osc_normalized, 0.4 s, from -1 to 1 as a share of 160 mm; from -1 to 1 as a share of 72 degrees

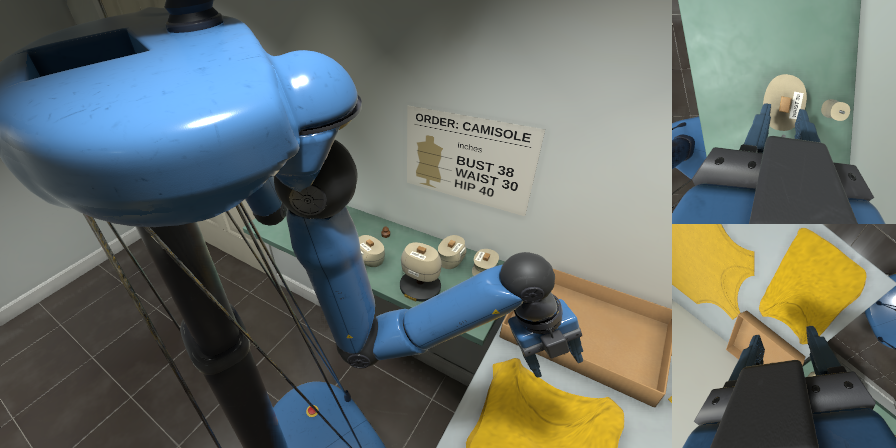R 376 -464 1107, 29 -24 -93, -84 40 -36, 62. L 397 531 895, -5 37 -93, 99 14 0, 37. Base. Camera -121 -649 1778, 36 70 -61, 84 -53 -10

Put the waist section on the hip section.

[0.000, 0.000, 0.000, 0.000, 0.000, 0.000, -0.33, -0.005, 0.053, -0.031, 0.000, 0.000, 0.000, 0.21, 0.000, 0.000, 0.000]
